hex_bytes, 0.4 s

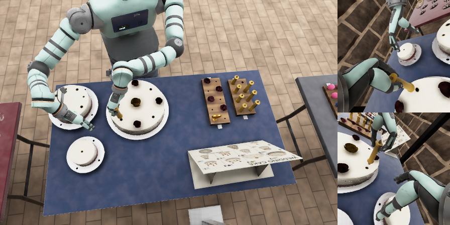R -339 923 340, 7 99 10, 85 -1 -53, 81, tips 13 -10 103, 18 89 104, 3 90 105. L -197 902 398, 0 100 0, 40 0 92, 12, tips 14 -26 105, 17 -51 106, 3 -50 105. Base. Camera 1117, 4 92 39, 100 -5 0

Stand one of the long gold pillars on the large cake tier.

8008008008008008000008008008008008008008008008007EB80F7FF800800800FE87F58027F4800800800800800800800800800
